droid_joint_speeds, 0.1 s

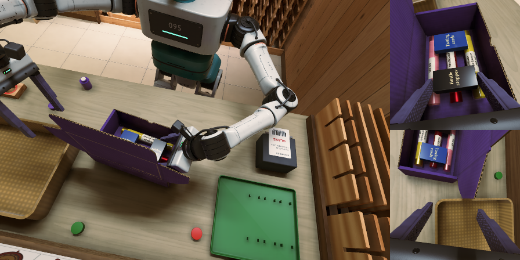R joints 107 30 -79 54 -79 98 -62, 616 -204 1042, 18 27 -94, 98 -1 19, 95. L joints 82 39 -71 77 -67 78 -54, 550 98 907, 0 -65 -76, -100 1 0, 93. Torso joints 249. Base. Camera 770 248 1555, -47 -9 -88, -32 94 8

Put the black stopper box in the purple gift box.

[0.00, 0.00, 0.00, 0.00, 0.00, 0.00, 0.00, 0.26, 0.00, 0.00, 0.00, 0.00, 0.00, 0.00, 0.00, 0.19, 0.000, 0.000, 0.000, 0.00]
